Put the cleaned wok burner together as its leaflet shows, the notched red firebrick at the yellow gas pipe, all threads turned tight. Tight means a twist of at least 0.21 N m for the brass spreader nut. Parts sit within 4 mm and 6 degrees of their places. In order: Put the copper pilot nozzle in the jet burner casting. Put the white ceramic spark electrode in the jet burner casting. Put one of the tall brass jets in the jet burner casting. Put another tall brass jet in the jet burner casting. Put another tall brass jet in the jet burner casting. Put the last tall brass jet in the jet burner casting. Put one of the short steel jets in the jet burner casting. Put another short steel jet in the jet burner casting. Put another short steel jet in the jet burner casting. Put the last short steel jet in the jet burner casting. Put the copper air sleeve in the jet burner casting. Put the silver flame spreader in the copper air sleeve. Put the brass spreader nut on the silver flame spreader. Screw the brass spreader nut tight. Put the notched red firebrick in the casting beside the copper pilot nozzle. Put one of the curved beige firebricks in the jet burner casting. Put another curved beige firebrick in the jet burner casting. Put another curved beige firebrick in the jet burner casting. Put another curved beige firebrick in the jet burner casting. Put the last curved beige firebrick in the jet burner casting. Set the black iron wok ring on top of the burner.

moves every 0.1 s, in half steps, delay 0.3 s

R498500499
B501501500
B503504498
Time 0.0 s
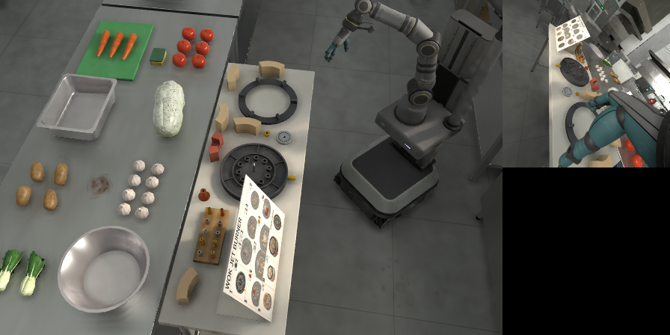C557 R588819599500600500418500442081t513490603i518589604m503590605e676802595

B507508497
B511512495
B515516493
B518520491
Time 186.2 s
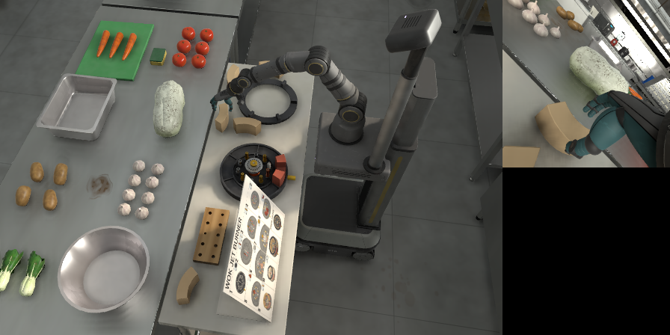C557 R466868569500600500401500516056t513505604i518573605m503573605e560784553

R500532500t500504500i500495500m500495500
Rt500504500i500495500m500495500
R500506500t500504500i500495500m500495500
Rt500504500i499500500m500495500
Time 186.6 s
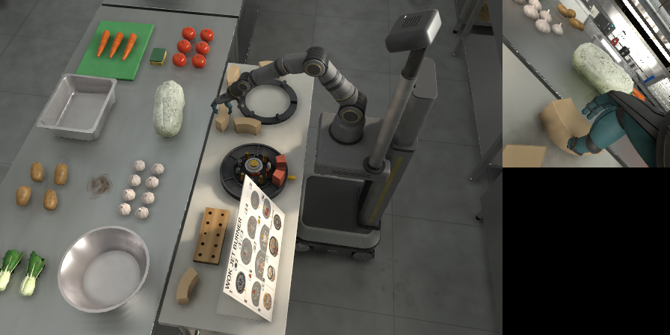C557 R466874569500600500401500516044t513511604i518566605m504568605e557786553

Ri500498500m500499500
Rt501513497i500491498m500496498
Rt502523494i500485496m500493497
Rt502525493i499483496m500491497
R500498500t502525493i499483496m500490498
R500494500
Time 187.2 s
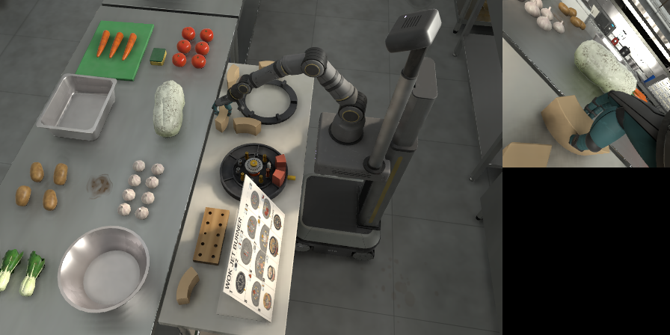C557 R466876569500600500401500516034t513516604i518562605m503563605e557787554

R500484500
R502468501
R502442497500494500500
R505410489500484500500
R515392472500462500500
R526390452500434500500
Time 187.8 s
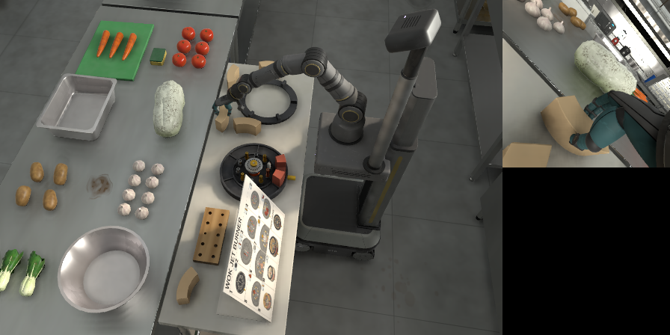C557 R466875569500600500401500516033t513516604i517561605m503562606e557786553

R538406436500412500500
R542430427499396502500
R544450421499390502500
R545468416497386500500
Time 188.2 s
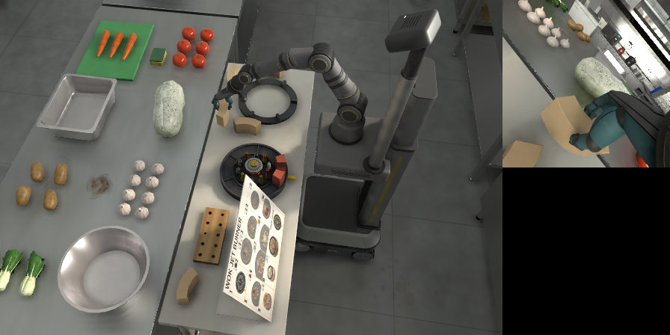C557 R468861565501600500400501499033t513516604i517561605m503562606e564782555

R545476416497386500500
R546482415497384500500
R546484418497384500500
R547486416497384500500
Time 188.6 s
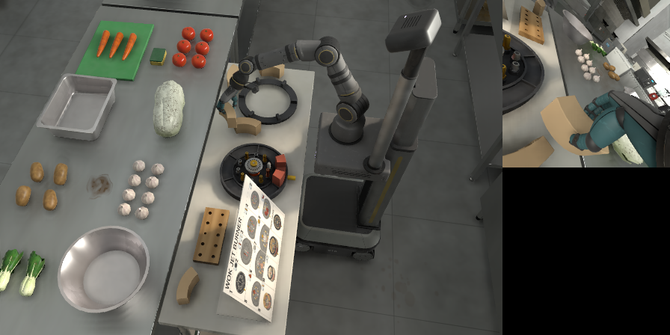C557 R475852553501600501416501445033t513516604i517561605m503562606e569781562

R546486418498386499500
R547486416498386499500
R543494425498396499500
R537508438498416499500
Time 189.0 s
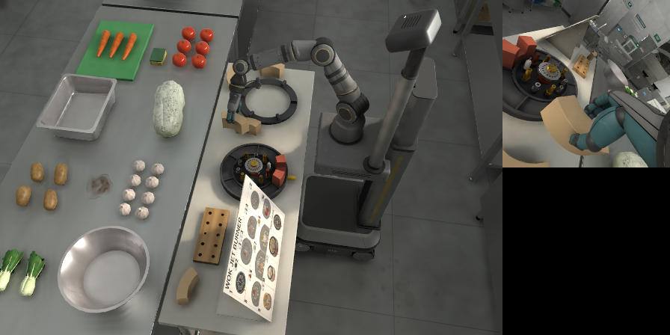C557 R482850540500600501465501406033t513516604i517561605m503562606e564785565

R526518457498442499500
R515518476498466499500t501525493
R507512490
R502506497
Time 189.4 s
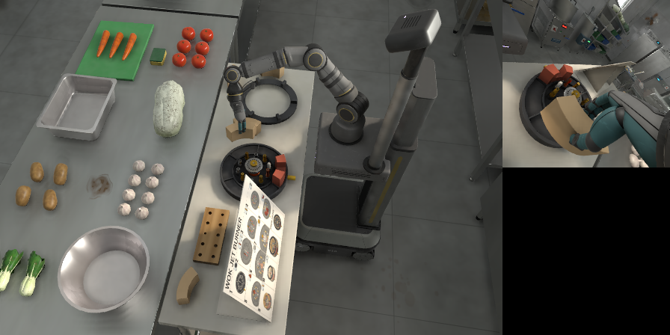C557 R488849528500600500521500402033t513516604i517561605m503562606e557791564

hold
hold
hold
hold
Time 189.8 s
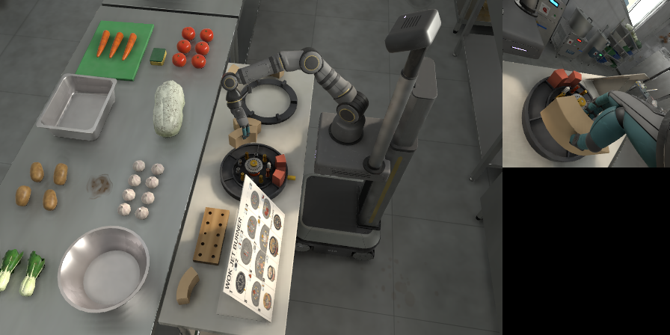C557 R490853524500600500536500407033t512516604i517561605m503562606e554793563

R503498502
R504502501497500500500
R504508501
R503516500
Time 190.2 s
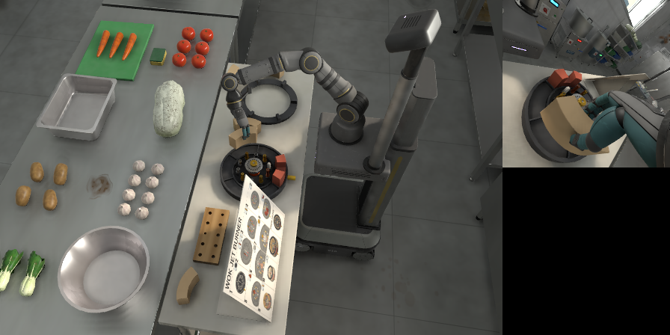C557 R490853524500600500536500407033t512516604i517561605m503562606e554793563

R502526501499502502500
R502536501
R502544501
R502552501
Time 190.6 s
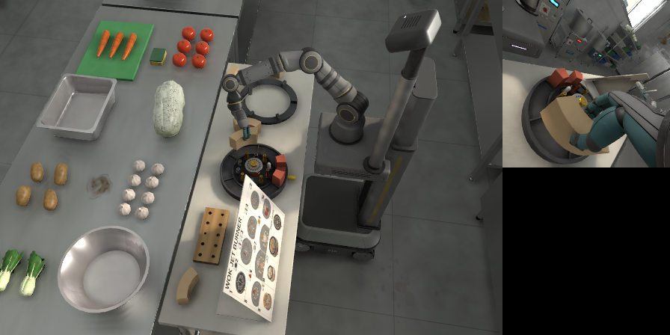C557 R491856524500600499536499407033t512516604i517561605m503562606e554794563

R500556500
R502554501
R502546501
R502534501
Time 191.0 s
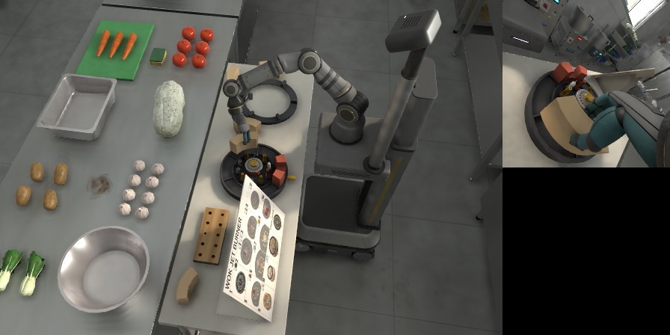C557 R491863524500600498535499406033t512516604i517561605m503562606e553795564

R502520501
hold
hold
hold
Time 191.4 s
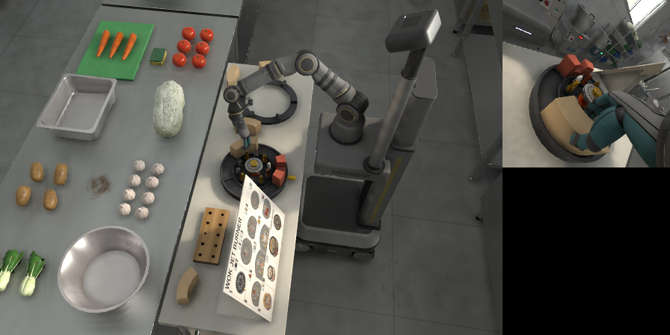C557 R491871524499600498535499406033t512516604i517561605m503562606e551798565

R500502500t501519495i500488497m500493497
Rt500507499i500496499m500497499
Rt500499500i500501500m500501500
R499500502500502500500t500499500
R499496502t500499500i500502500m500502500
R500490503t500498500i500502500m500503500
R502476501500498500500t500495500i500506500m500506500
R503462507500502500500t500491500i500510500m500509500
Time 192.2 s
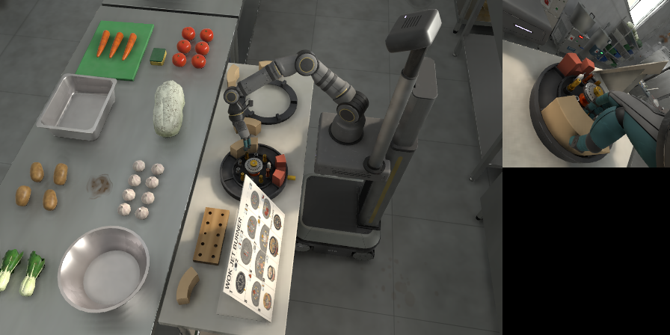C557 R491871524499600499534499406038t512513604i517563605m503564606e551798565

R506448529500522500500t501493500i500508500
R514440556500546500500
R524452588500574500500
R529474608500592500500
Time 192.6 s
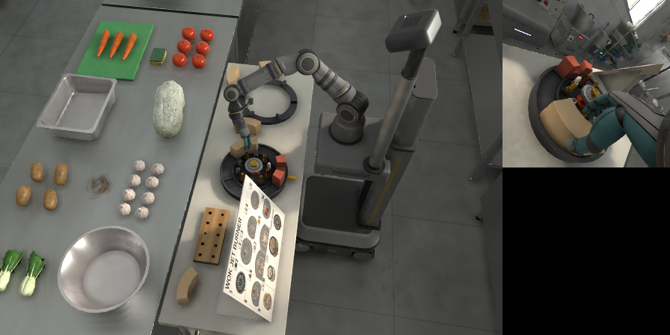C557 R491868524499600499534499406051t512507605i517571605m503571606e551797565

R533492624500604497500
R533502629500610497500
R532504631501612498500
R532504631501612498500
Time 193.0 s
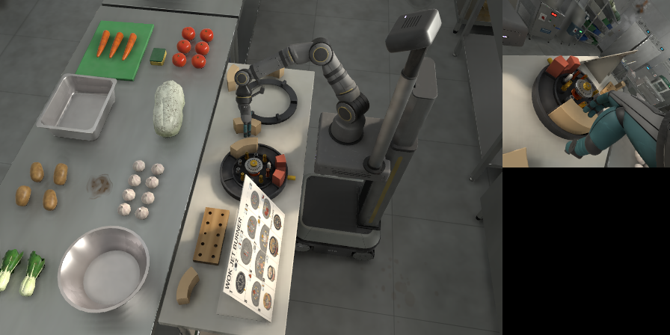C557 R495861540499600499488499401056t513505604i517573605m503573605e568785569

R532504631500612500500
R534504632500610500500
R534504632500610500500
R535504630501610498500
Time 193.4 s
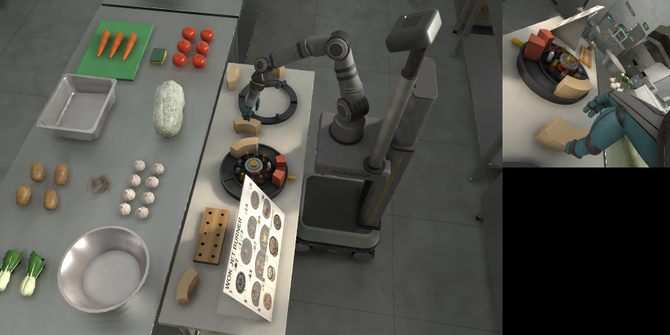C557 R499861558499600500438499421056t513505604i517573605m503573605e579778566

R533504629501612498500
R533504629501612498500t500501500
R532502631500612500500
R531502630502610501500
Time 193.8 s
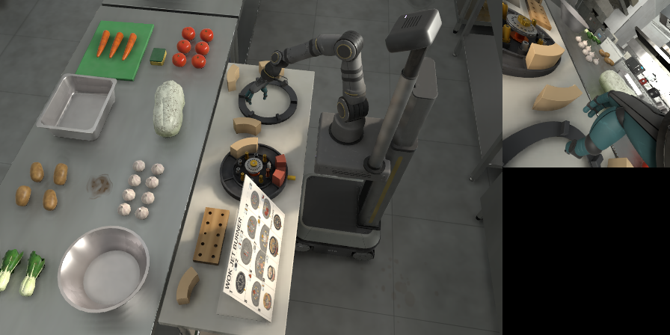C557 R505862579499600500404499471056t513505604i517573605m503573605e587774560

R530502624502606501500
R527502617503602500500
R526502616502602501500
R526502622503604500500
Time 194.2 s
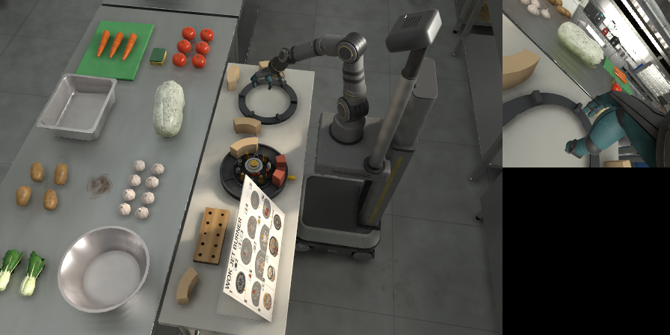C557 R510863600500600499405501532055t513506604i517573605m503573605e589772556

R527502627503608500500
R530500634504610498500
R530498634505612496500
R531500632505610496500
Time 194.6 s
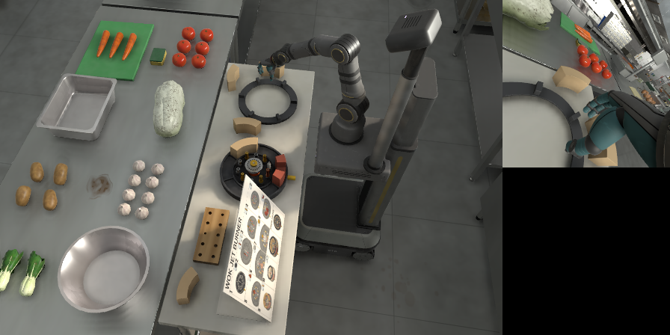C557 R515864618500600498437502578055t513506604i517573605m503573605e583773555

R525510611505594496500
R518522582504570498500
R510528549504544498500
R504524525
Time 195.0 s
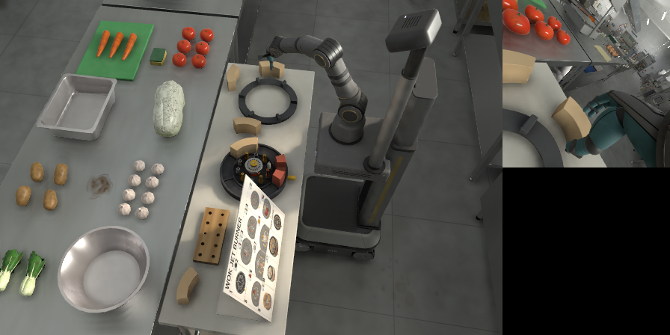C557 R521864641499600498499502600055t513506604i517573605m503573605e565782558

R500516510
hold
hold
hold
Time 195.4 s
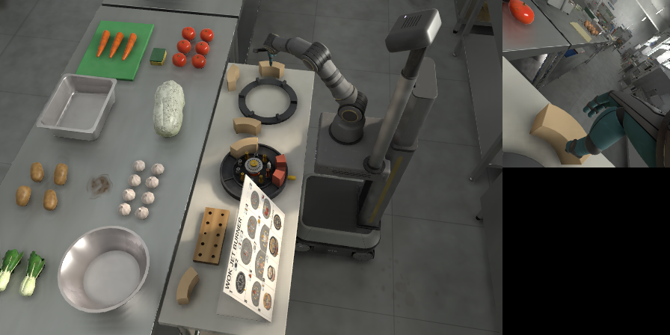C557 R522868647500600500518501598055t513506604i517573605m503573605e559787561

hold
hold
hold
R501500498
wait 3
R498520499t500504500i500496500m500496500
R497538498500498500500t500505500i500495500m500495500
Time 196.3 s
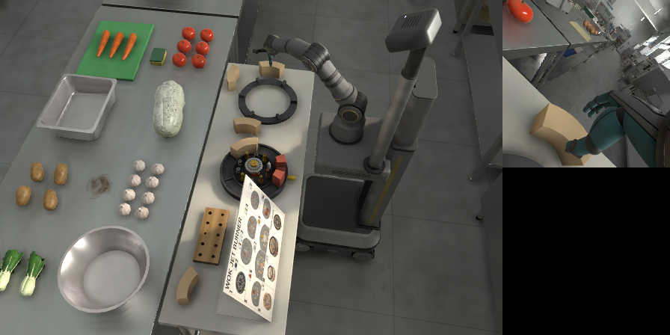C557 R522869647500600500518500598055t513506604i517573605m503573605e558788561

R497546498t500505500i500495500m500495500
R497540498t500505500i500495500m500495500
Rt500504500i500495500m500495500
R500512500t500504500i500495500m500494500
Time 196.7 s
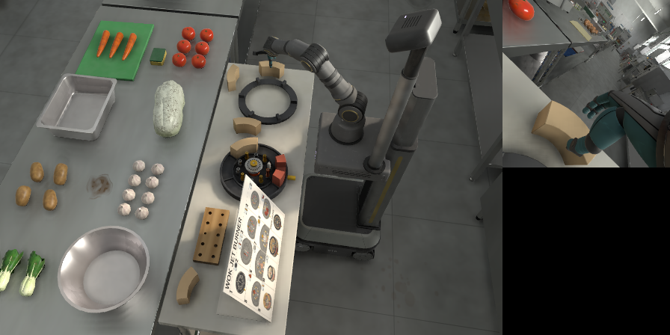C557 R522872647500600500518500598048t513509604i517569605m503570606e557789561

Rt500504500i500495500m500494500
Rt500504500i500495500m500494500
Rt499501500i501500500m500497500
Rt500509499i500495499m500497499
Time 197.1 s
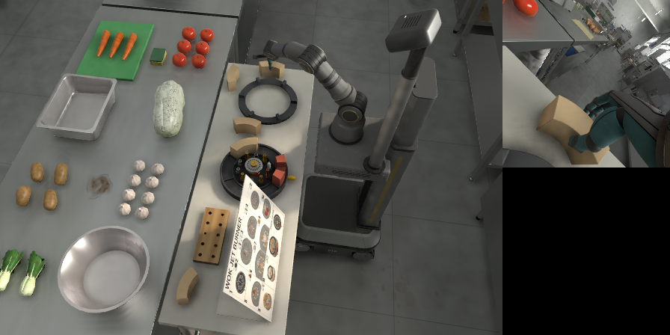C557 R522876647500600500517500599037t513514604i517564605m503563606e556791562

Rt501519496i500489498m500494498
Rt502526493i499483496m501491497
R500496500i499484496
R500490500t502526492i499482495m500489496
R500478500
R498460496m500489497
R493434483500494500500
R485414460500486500500
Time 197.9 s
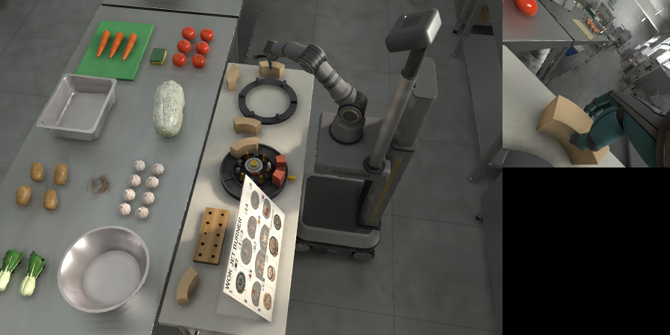C557 R522876647500600500517500599032t513517605i518561605m503561605e556790562

R474420423500476500500
R464438391500466500500
R456460368500458500500e562448444
R451472358498456499500e565454450
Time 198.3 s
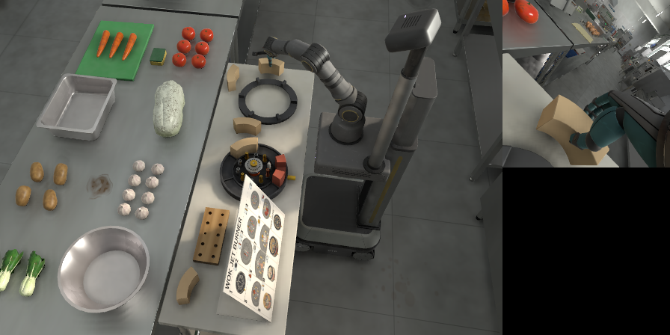C557 R521868644500600500515500599031t513517605i517561605m503560606e559787559

R449478354498454499500
R450478352498454499500
R450480352498454499500
R450478352499454502500
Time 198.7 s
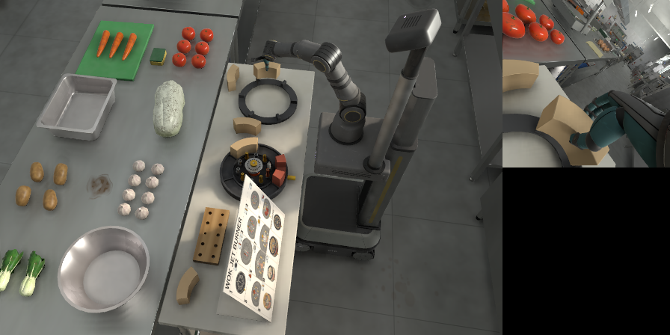C557 R514860626500600501495499600031t513517605i517561605m503560606e568778550

R449480354499454502500
R450478352499454502500
R451478355498454499500
R452478353498454499500
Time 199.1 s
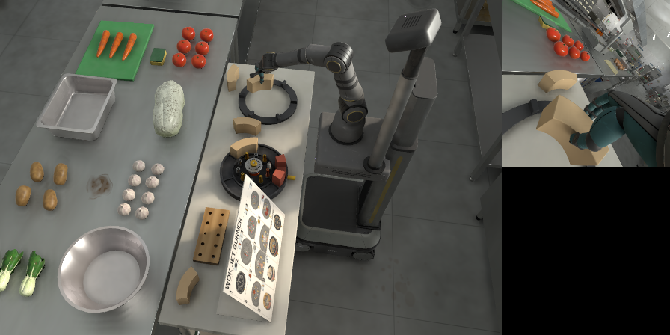C557 R505857600500600501467499594031t513517605i517561605m503560606e579773544

R451478355498454499500
R451480355498454499500
R451478355500454500500
R451478355500454500500
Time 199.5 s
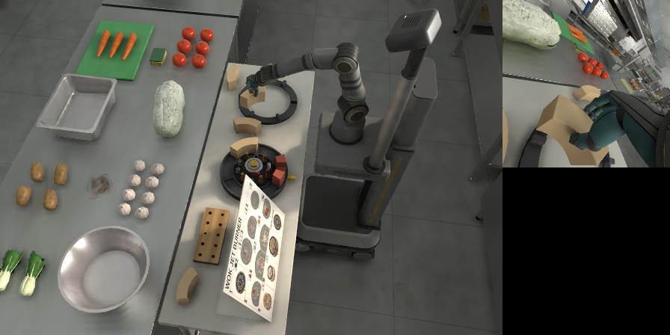C557 R497854576500600500444500583031t513517605i517561605m503560606e583772541

R452478353499454502500
R451480355497454500500
R451480355497454500500
R451478355498454499500
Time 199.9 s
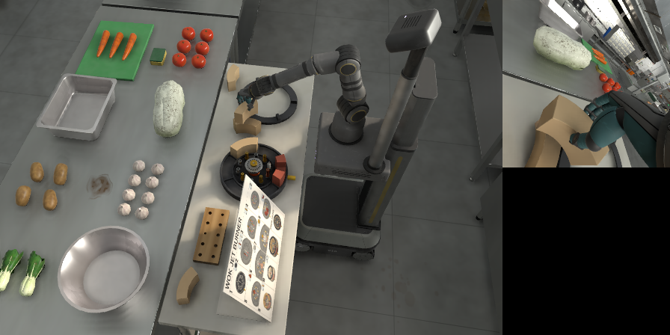C557 R490852556500600501427500569031t513517605i517561605m503560606e583772539

R451478355500454500500
R453478356500454500500
R453486359499454502500
R456494368497458500500
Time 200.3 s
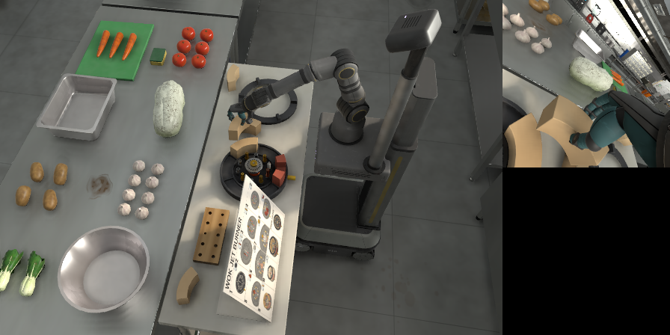C557 R482849533500600500413500548031t513517605i517561605m503560606e579773535

R466514400497468500500
R477528435499478502500
R490532469
R495524489
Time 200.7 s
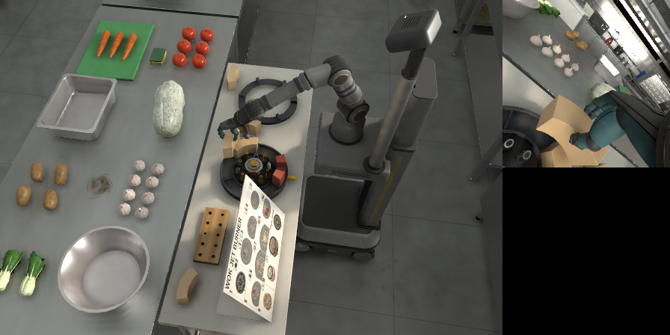C557 R475847510500600501403500525031t513517605i517561605m503560606e572777530

hold
hold
R500498503
hold
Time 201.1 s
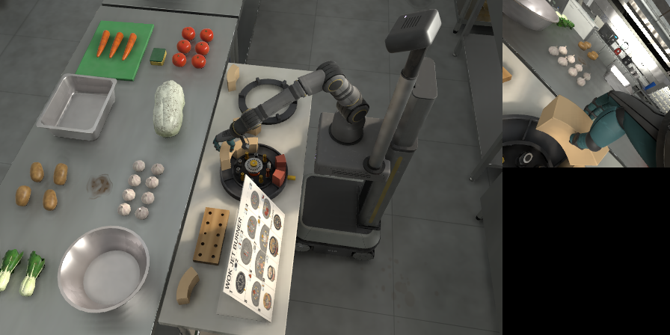C557 R472852501500600500401500516031t513517605i517561605m503560606e568780527

hold
hold
hold
R502494504
hold
